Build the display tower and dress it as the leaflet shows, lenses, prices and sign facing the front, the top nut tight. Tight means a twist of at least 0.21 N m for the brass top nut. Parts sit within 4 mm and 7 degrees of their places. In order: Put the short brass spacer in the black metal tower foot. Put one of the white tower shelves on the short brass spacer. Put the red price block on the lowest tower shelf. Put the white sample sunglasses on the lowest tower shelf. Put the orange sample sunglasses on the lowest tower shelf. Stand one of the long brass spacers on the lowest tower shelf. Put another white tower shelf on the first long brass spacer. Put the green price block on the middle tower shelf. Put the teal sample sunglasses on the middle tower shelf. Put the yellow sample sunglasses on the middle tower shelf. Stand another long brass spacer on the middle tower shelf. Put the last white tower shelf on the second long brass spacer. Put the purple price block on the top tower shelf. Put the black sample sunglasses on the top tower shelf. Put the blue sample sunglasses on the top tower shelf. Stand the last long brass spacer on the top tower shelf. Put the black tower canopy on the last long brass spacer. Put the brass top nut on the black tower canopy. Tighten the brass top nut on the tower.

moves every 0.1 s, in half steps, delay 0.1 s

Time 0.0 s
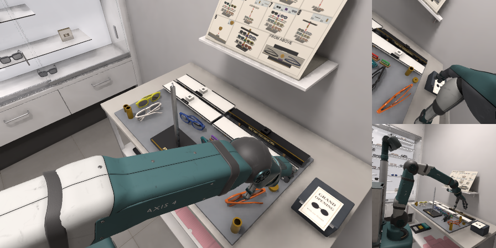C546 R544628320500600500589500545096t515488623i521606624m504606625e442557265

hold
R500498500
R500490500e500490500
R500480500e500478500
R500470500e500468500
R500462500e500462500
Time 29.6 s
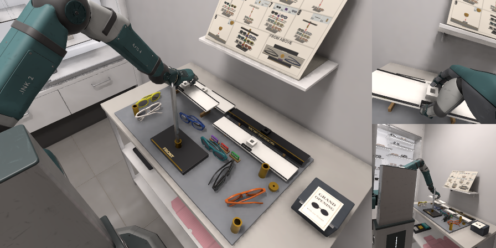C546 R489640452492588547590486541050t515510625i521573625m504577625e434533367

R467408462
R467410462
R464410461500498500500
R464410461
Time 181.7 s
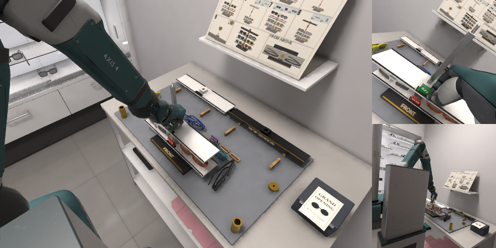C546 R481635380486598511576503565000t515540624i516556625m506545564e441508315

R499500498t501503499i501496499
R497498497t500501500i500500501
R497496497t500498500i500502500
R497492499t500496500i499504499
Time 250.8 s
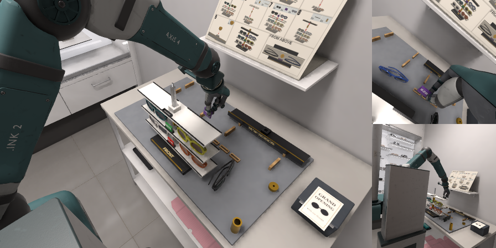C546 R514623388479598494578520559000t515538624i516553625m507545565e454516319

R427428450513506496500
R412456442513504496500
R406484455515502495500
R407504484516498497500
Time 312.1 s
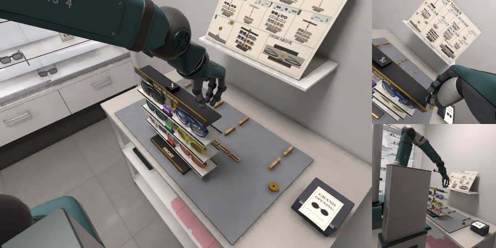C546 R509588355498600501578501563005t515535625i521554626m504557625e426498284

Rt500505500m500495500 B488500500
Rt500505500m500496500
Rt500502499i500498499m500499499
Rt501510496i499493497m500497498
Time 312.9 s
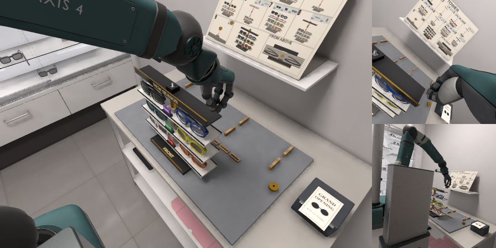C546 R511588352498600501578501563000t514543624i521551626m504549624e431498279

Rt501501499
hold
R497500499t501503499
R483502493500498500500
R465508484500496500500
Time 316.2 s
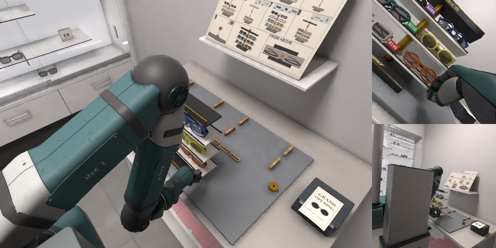C546 R498661345545580541559439553000t515541624i521551625m504550625e484554327

R506500506
R506498504
R506500504
hold
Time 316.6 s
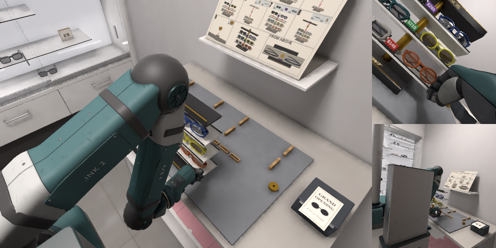C546 R500661346545580540559439553000t515541624i521551625m504550625e484553327

hold
hold
R487494492
R478488484
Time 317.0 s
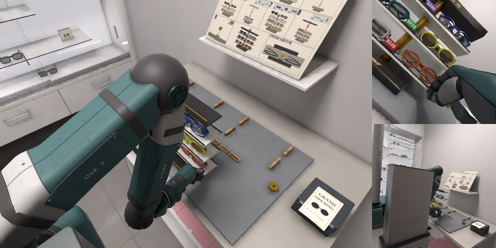C546 R500662347545580540559439553000t515541624i521551625m504550625e484553327

R489490472501504497500
R506496467503508495500
R517500467503510495500
R521502472501510496500
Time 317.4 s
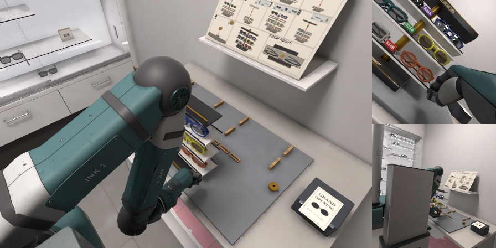C546 R499660341547578540559438551000t515541624i521551625m504550625e486555326

R514502485
R506502494
hold
hold
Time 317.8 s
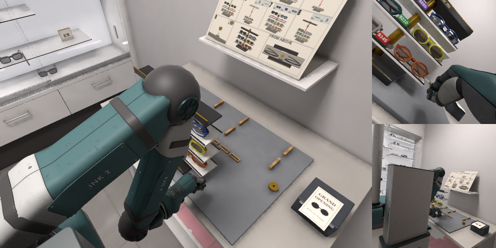C546 R502660337551577538560437548000t515541624i521551625m504550625e489556323

hold
Rt500497501i500506502m500499499
Rt500484503i501524504m501490484
Rt499469504i499539503m502488465
Rt500453499i496541498m502495457
Rt501464497i496532495m501504468
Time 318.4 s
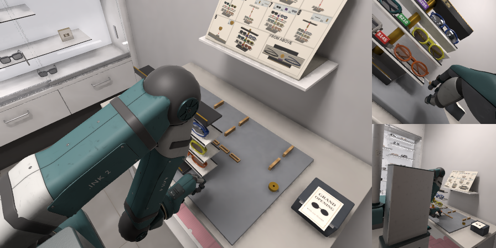C546 R502660337551577538560437548014t514527627i522573629m505539608e489556323

Rt501475495i494518495
Ri497511496
Ri498505498m500501498
hold
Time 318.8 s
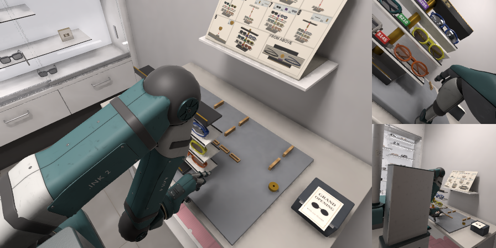C546 R502660337551577538560437548068t515489623i516602625m506543576e489556323

hold
hold
hold
R521500501494502500500t500507502i499496501
R548498506482502497500t500517502i499487501
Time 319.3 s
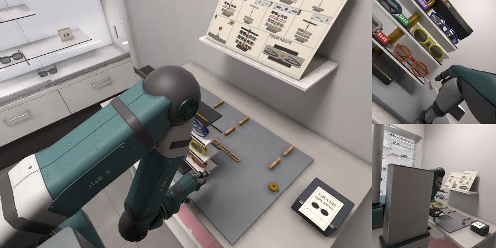C546 R502660337551578537561437549071t515488623i516603625m506543575e489556323

R579498510470500497500t500516501
R603498513457500497500t500511500i500492499
R621498516449496498500t500509499i500492499
R629498515447492498500t500512500i500490500
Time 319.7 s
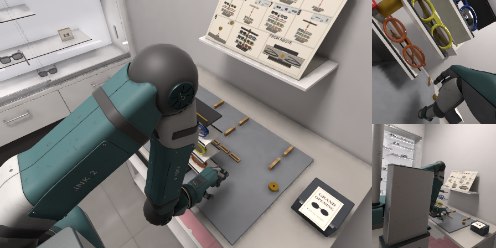C546 R521661339553583517559450563047t515505625i515589625m506543575e488544316

R631498517446488501500t500502500i500498500
R629498517446484503500t501508500i501493500m500500499
R621498518451482505500t500503500i500495500m500500499
R608500516458482505500t500503500i500495500m499500500
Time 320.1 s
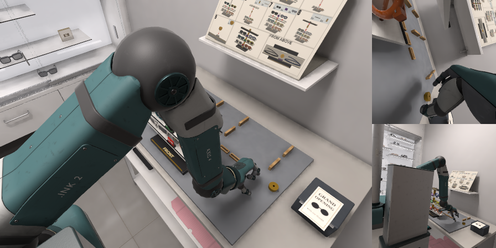C546 R549661341552585489551480583034t516513625i515581625m506544574e487536309

R579500510468486504500t500501500i500497500m500500501
R548500506480490504500t500512498i501488498m500500498
R522502503490494501500t500502500i500499500m501500500
R509500501t500499500
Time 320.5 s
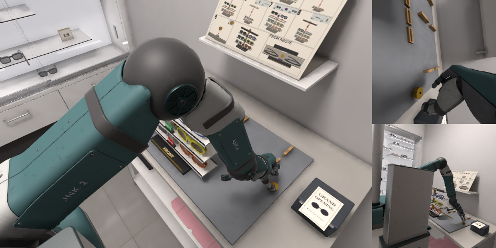C546 R564661343551583476543499590022t515520624i516572625m506544573e489538307

R503500501500500500500m500500501
hold
Ri500501500
R500500500
R500502500
R503510501
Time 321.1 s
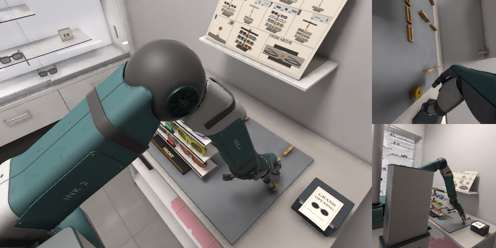C546 R565661343551583476543500590029t515516624i515577625m506543574e490539308

R503522503
R503534501
R501540502t500501500i500499500
R500536500t500505500i500495500
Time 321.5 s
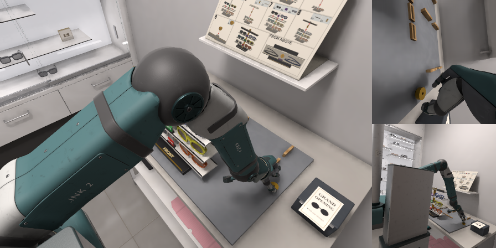C546 R565665343551583476543500590029t515516624i515577625m506543574e491543309

R500526500t500503500i500497500
R500514500t500505499i500495499
Rt500501500i500499500
Ri500501500
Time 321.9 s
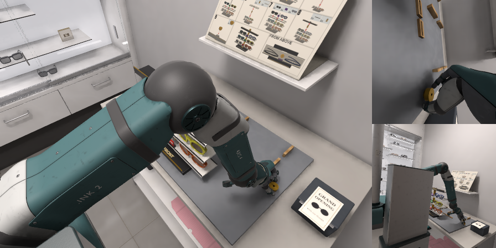C546 R566671343551583476543500590023t515520624i515573625m506543574e493547310

Rt500503500i500496500
Rt500504500
hold
Rt500499500i500496500
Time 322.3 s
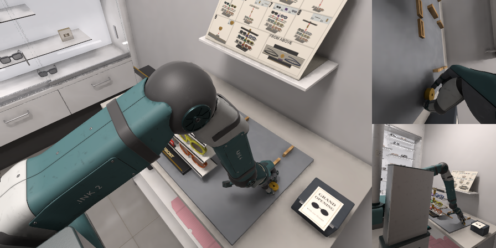C546 R566671343551583476543500590019t515523624i515570625m506543574e493547310

Ri500496500
hold
Ri500496500
Ri500501500
Rt500504500i500497499
Rt501509499i501493498m500500497
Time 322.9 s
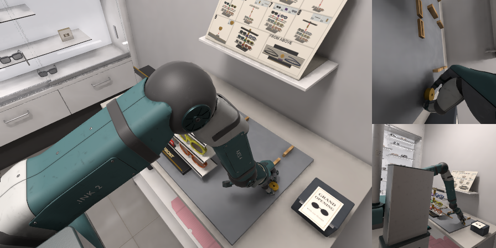C546 R566671343551583476543500590018t515522624i515566625m506543574e493547310

Rt501514498i502487497
Rt501512497m500500497
Rt500513497i501488497m500500497
Rm500500497
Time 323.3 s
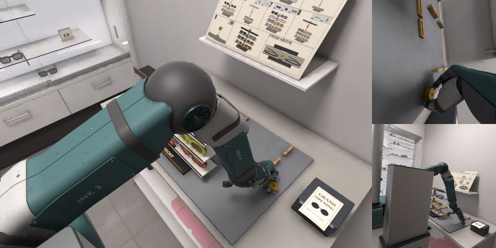C546 R566671343551583476543500590014t516524624i516564625m506544571e493547310

Ri501488496m500500497
Rt501512497m500500497
hold
R500496500m500500497
